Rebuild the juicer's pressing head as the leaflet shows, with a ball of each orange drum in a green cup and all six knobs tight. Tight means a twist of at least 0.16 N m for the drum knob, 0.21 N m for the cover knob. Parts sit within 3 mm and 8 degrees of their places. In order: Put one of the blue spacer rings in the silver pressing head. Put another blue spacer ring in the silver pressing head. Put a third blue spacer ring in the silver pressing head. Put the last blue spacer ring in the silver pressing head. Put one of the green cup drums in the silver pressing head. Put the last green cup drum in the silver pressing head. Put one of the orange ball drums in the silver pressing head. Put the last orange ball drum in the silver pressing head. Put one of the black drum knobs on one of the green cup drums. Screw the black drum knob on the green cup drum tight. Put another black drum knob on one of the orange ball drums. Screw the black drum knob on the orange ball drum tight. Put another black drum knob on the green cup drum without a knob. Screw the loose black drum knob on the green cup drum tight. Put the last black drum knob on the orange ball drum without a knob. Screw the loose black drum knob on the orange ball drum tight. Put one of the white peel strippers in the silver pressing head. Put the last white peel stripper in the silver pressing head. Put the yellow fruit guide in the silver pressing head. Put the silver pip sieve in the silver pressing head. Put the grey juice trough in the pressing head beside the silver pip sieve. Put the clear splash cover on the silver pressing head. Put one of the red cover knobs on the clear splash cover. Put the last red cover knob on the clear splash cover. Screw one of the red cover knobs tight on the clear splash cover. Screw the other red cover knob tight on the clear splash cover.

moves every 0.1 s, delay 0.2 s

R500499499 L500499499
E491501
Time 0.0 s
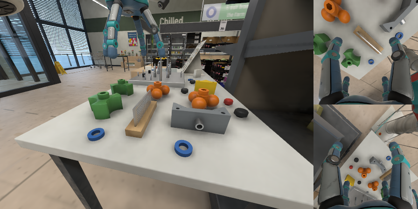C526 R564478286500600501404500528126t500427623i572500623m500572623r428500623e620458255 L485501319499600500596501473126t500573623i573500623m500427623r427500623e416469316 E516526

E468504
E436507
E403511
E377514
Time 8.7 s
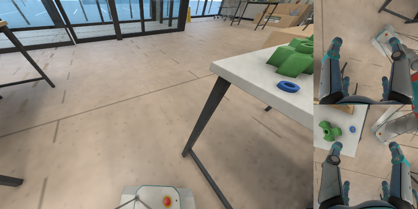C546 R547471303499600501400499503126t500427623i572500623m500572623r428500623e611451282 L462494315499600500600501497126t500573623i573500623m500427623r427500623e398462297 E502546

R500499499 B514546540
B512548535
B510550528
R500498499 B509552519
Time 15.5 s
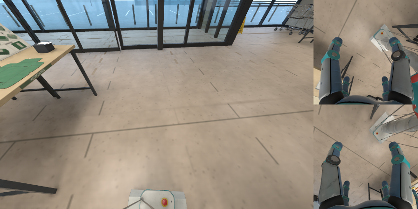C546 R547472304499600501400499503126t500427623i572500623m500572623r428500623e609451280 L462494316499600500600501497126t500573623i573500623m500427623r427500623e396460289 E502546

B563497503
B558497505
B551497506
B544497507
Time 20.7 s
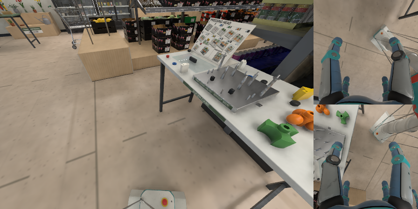C546 R548471303500600501400500504126t500427623i572500623m500572623r428500623e608451284 L463494316499600500600501497126t500573623i573500623m500427623r427500623e395460287 E502546

B553430442
B552427445
B550426446
B548424447
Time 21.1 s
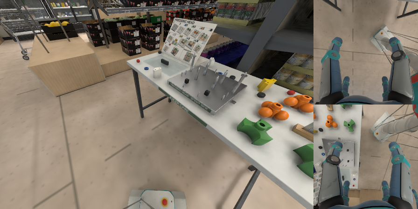C546 R548472303500600501400500504126t500427623i572500623m500572623r428500623e608451284 L463494316499600500600501497126t500573623i573500623m500427623r427500623e396460288 E502546

B547422449
B546421453
B543419455
B541418458
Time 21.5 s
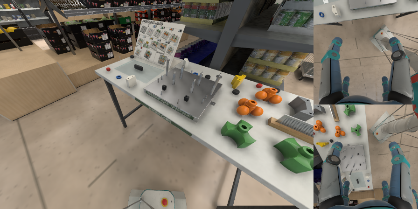C546 R548472303500600501400500504126t500427623i572500623m500572623r428500623e608451284 L463494316499600500600501497126t500573623i573500623m500427623r427500623e396460288 E502546

B539416461
B537414464
R500499500 B535413467
B533412470
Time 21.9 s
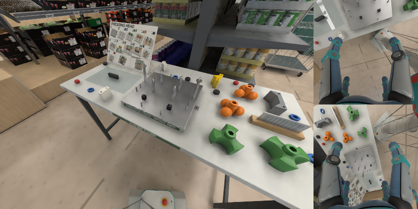C546 R548472303500600501400500504126t500427623i572500623m500572623r428500623e608451284 L463494316499600500600501497126t500573623i573500623m500427623r427500623e396460289 E502546

B530410473
B527409477
B525408480
B523406484
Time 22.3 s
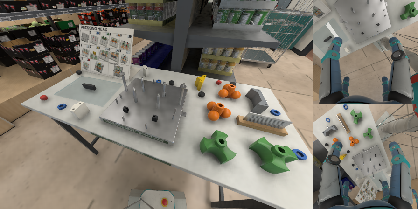C546 R548472304500600501400500504126t500427623i572500623m500572623r428500623e608451284 L463494316499600500600501497126t500573623i573500623m500427623r427500623e396460290 E502546

B520405487
B517404491
B515403495
B512402499
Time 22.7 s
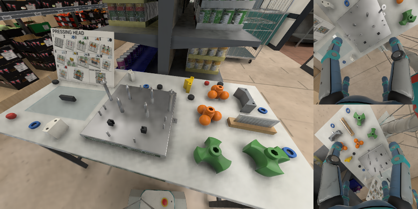C546 R548472304500600501400499504126t500427623i572500623m500572623r428500623e609451283 L463494316499600500600501497126t500573623i573500623m500427623r427500623e397460290 E502546

B509401502
B507400506
R500498498 B504400510
B501399514
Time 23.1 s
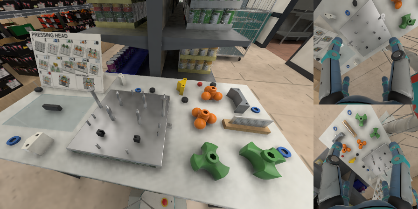C546 R548472303500600501400499504126t500427623i572500623m500572623r428500623e609451283 L463494316499600500600501497126t500573623i573500623m500427623r427500623e397460292 E502546

hold
hold
L498498498
L498499498
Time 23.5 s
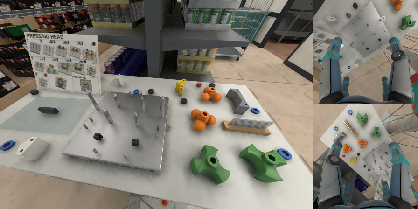C546 R548472304499600501400499504126t500427623i572500623m500572623r428500623e611451280 L463494316499600500600501497126t500573623i573500623m500427623r427500623e399460297 E502546

hold
R504500500
hold
hold
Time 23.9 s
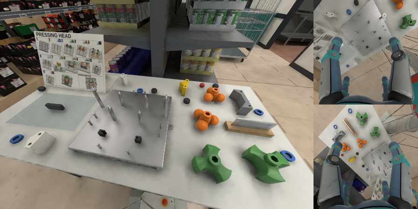C546 R548472304500600501400500504126t500427623i572500623m500572623r428500623e608451287 L463494316499600500600501497126t500573623i573500623m500427623r427500623e395460291 E502546

R495497498
R498497496
R500498496 B500500496
R505499497 L505498499 E512505
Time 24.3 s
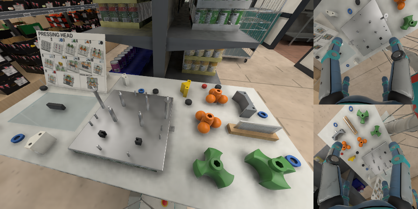C546 R548472304499600500400499503126t500427623i572500623m500572623r428500623e611451282 L463494316499600500600501497126t500573623i573500623m500427623r427500623e399460295 E502546

R506501504499501501500 L506500505499501501500 E538514
R502500503500501500500 L503502507499501500500 E569525
L501496493 E591533
R497495492501499500500 L497495490501500500500 E594533
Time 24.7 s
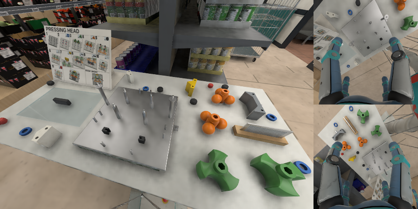C548 R555472300499600500401499513126t500427623i572500623m500572623r428500623e614450273 L471494319499600499599501488126t500573623i573500623m500427623r427500623e403459300 E507548

R497499503 L495499499500499500500 E574526
R500501508
L500499502500499500500
R498497497 L498497497
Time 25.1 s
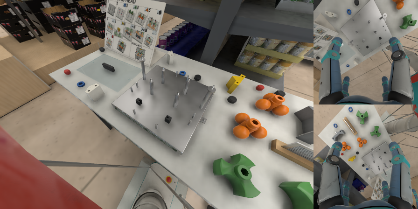C555 R576468278500600501411499546126t500427623i572500623m500572623r428500623e623448233 L504491325499600500589501454126t500573623i573500623m500427623r427500623e436457333 E528555

hold
hold
hold
hold
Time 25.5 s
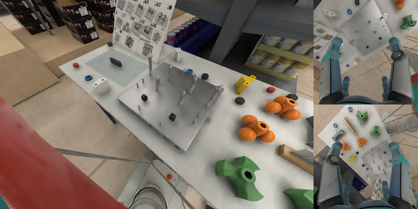C556 R577468275500600501413499550126t500427623i572500623m500572623r428500623e623448229 L508491325499600500587501451126t500573623i573500623m500427623r427500623e439457337 E530556

L494500499e493495500
L487505500500499500500t500496500i496500500m500504500r504500500e483491500
L477515503500498500500t500492503i488500504m500512504r512500504e471489499
L469525506500497500500t500497500i497500500m500503500r503500500e464497498
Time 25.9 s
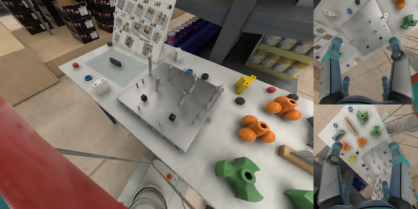C556 R577468275499600501413499550126t500427623i572500623m500572623r428500623e622448228 L506492326499600500587501451126t500573623i573500623m500427623r427500623e438456336 E530556

L462532507500496500500t500497499i497500499m500503499r503500499
L458537507500496499500i500500498m500500498r500500498
L456539508500496499500t500497499i498500499m500502499r502500499
L457539509500496500500t500496500i497500500m500503500r503500500
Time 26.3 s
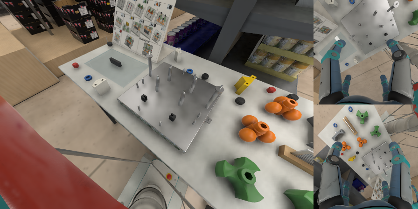C556 R577468275499600501413499550126t500427623i572500623m500572623r428500623e622448228 L492504328499600500590501455119t500567624i566500624m500435624r435500624e423455335 E530556

L457539509500495500500t500496500i496500500m500504500r504500500
L458539510501496500500t500493500i496500500m500504500r504500500
L457539511501496500500t500497500i496500500m500504500r504500500
L458539512500496500500t500495500i492500500m500508500r508500500
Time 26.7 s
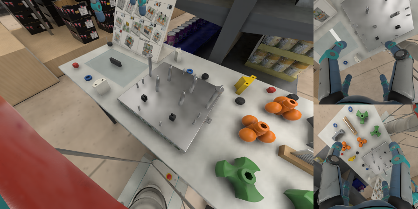C556 R577468275499600501413499550126t500427623i572500623m500572623r428500623e622448228 L474521332500600500592500461111t500562623i562500623m500438623r438500623e404462330 E530556

L458539514500495500500t500495501i495500501m500505501r505500501
L459539516500495500500t500487501i479500500m500521500r521500500
L459538517500496500500t500498500i496500500m500504500r504500500
L459538518501496500500t500494499i496500499m500504499r504500499
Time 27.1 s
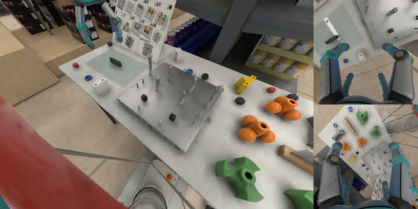C556 R577468275499600501413499550126t500427623i572500623m500572623r428500623e622448228 L456539338500600500595500467097t500555624i555500624m500445624r445500624e390464322 E530556

L459538518501496500500t500496499i498500499m500502499r502500499
L459538517500496500500t500493499e492505493
L458538515500496500500t500493500i495500500m500505500r505500500
L458538514501495500500t500496500i495500500m500505500r505500500
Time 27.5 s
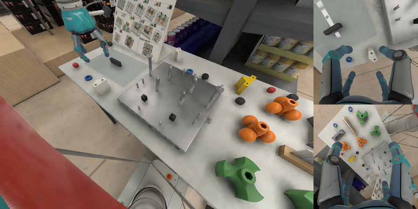C556 R577468275499600501413499550126t500427623i572500623m500572623r428500623e622448228 L438556345500600500596500473080t500547623i547500623m500453623r453500623e383467316 E530556

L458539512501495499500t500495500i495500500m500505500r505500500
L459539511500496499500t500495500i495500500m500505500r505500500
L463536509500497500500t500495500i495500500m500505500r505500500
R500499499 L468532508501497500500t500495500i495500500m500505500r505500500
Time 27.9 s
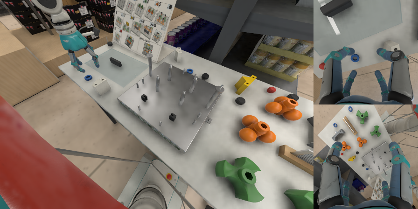C556 R577468275500600501413499550126t500427623i572500623m500572623r428500623e622448228 L420574351500600500598500479069t500541623i541500623m500459623r459500623e380471314 E530556

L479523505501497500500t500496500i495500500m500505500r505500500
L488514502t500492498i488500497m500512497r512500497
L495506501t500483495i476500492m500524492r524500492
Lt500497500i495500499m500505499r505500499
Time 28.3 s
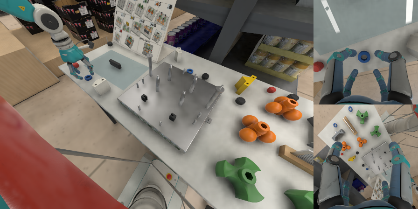C556 R578468275500600501413499550126t500427623i572500623m500572623r428500623e623448228 L409586354500600500599500484057t500535623i536500623m500464623r465500623e380479313 E530556

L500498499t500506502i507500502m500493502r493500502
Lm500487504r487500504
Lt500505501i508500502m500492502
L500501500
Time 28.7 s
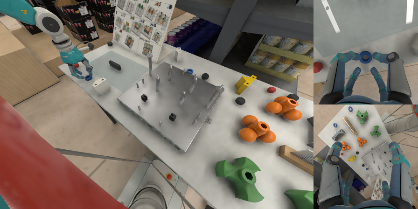C556 R578468275500600501413499550126t500427623i572500623m500572623r428500623e622448228 L408588354500600500599500483046t500531623i528500622m500472622r472500622e381481313 E530556

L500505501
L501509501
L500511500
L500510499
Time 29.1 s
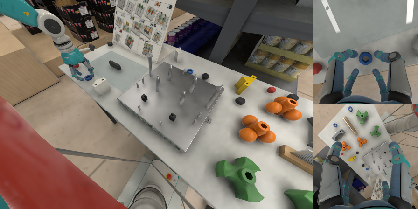C556 R578468275500600501413499550126t500427623i572500623m500572623r428500623e622448228 L408589354500600500599500484054t500534623i533500623m500467623r466500623e381482313 E530556

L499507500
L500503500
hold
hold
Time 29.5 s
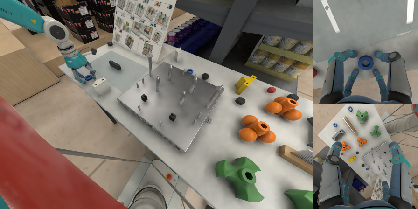C556 R578468275500600501413499550126t500427623i572500623m500572623r428500623e622448228 L408593355500600500599500484054t500534623i533500623m500467623r466500623e383485313 E530556

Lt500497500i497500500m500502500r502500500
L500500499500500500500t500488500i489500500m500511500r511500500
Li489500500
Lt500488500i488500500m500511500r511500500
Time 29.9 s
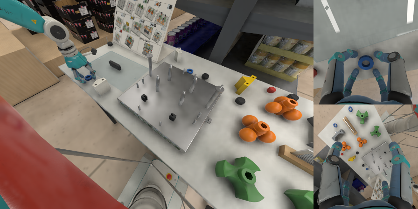C556 R578468275500600501413499550126t500427623i572500623m500572623r428500623e622448228 L408593355500600500599500483051t500532623i532500623m500467623r467500623e383486313 E530556

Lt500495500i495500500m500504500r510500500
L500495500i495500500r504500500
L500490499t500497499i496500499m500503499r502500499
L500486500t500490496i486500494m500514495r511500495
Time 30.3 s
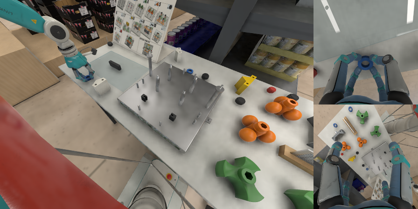C556 R578468275500600501413499550126t500427623i572500623m500572623r428500623e622448228 L408593355500600500599500483031t500521624i522500624m500476623r478500623e383485313 E530556

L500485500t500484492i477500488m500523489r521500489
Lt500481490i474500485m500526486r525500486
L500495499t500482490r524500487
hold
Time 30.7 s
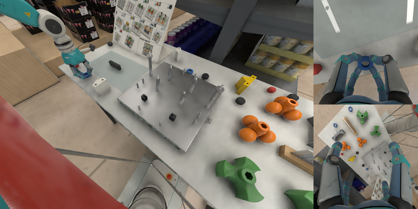C556 R578468275500600501413499550126t500427623i572500623m500572623r428500623e622448228 L408588355500600500599500484028t500519623i520500623m500478623r479500622e382482313 E530556

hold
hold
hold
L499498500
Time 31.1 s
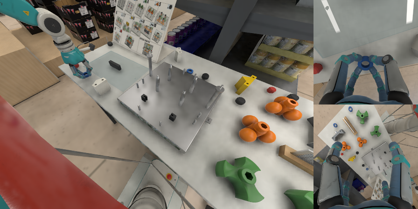C556 R578468275500600501413499550126t500427623i572500623m500572623r428500623e622448228 L408588354500600500599500483028t500519623i520500623m500478623r479500622e381481313 E530556

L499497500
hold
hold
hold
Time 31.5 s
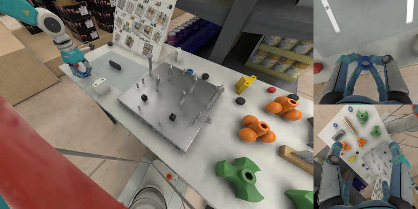C556 R578468275500600501413499550126t500427623i572500623m500572623r428500623e622448228 L408588355500600500599500484028t500519623i520500623m500478623r479500622e381481313 E530556

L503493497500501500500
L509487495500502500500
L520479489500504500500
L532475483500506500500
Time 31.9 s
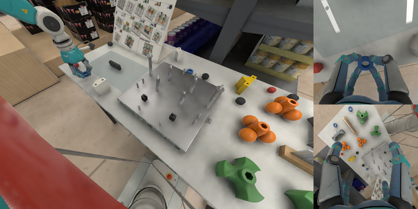C556 R578468275500600501413499550126t500427623i572500623m500572623r428500623e623448228 L409586354500600500598500483028t500519623i520500623m500478623r479500622e381481313 E530556

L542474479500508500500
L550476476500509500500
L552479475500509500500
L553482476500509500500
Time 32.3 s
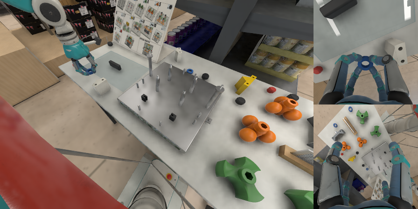C556 R578468275500600501413499550126t500427623i572500623m500572623r428500623e622448228 L424577347500600500596500473027t500519623i520500623m500478623r479500622e380475314 E530556

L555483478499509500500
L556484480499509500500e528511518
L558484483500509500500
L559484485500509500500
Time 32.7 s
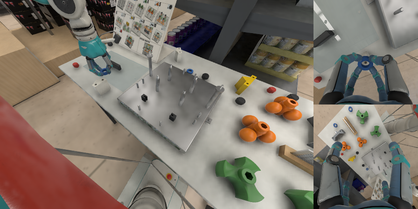C556 R578468275500600501413499550126t500427623i572500623m500572623r428500623e623448228 L447570337500600500592500460027t500519623i520500623m500478623r479500622e387478318 E530556

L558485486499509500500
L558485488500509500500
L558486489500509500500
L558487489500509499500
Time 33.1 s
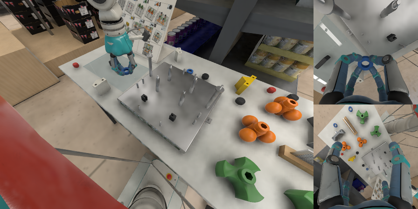C556 R578468275500600501413499550126t500427623i572500623m500572623r428500623e623448228 L472564332500600500586500448027t500519623i520500623m500478623r479500622e403484326 E530556

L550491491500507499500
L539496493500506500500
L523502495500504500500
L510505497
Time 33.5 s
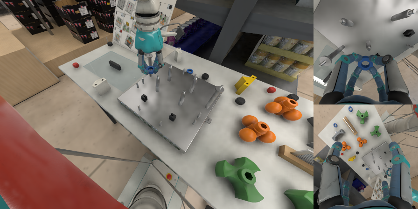C556 R578468275500600501413499550126t500427623i572500623m500572623r428500623e622448228 L495560328500600500579500439027t500519623i520500623m500478623r479500622e423488331 E530556

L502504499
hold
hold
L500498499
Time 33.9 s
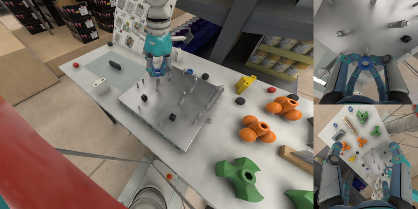C556 R578468275500600501413499550126t500427623i572500623m500572623r428500623e623448228 L500562327500600500577500437027t500519623i520500623m500478623r479500622e430490331 E530556

Lt500484492i476499487r522499488
L500502498i477499488m500523488r521499489
L501506498t500485492i478499488r521499489
L500509498m500522489r520499490
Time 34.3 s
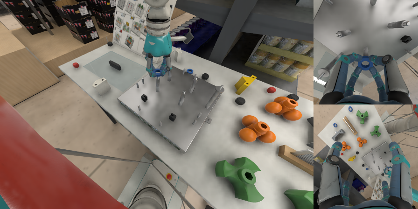C556 R578468275500600501413499550126t500427623i572500623m500572623r428500623e623448228 L500563327500600500577500437028t500519623i520500623m500478623r479500622e430490331 E530556

L500512499t500485493i479499489r520499490
L499520500t500486493i479499489r520499490
L499526500
L500527499
